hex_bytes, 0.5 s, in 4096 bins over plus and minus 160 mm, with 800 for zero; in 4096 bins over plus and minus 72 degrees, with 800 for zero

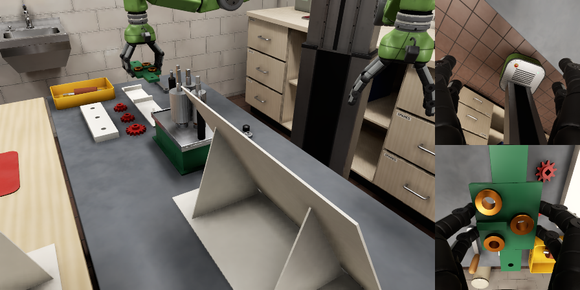R -248 351 1060, -1 100 0, -87 0 -50, 73, tips 18 -45 146, 18 44 146, -18 44 146, -18 -45 146. L 366 285 642, 0 100 0, -93 0 37, 126, tips 18 74 147, 18 -74 147, -18 -74 147, -18 74 147. Base. Camera 1345, 0 52 85, 100 1 0

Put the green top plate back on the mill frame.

CA17D94967FB80980E8A6800800800800800800800800800800800800800800800800800800000800800800800800800800800800800800800800800800
